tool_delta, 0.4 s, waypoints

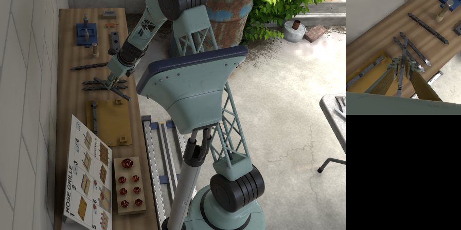R -157 1358 1289, -34 92 19, 61 6 79, 13. Base. Camera 2185, 9 77 63, 99 -11 0

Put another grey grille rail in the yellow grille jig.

R434460476476504546487 B500500500
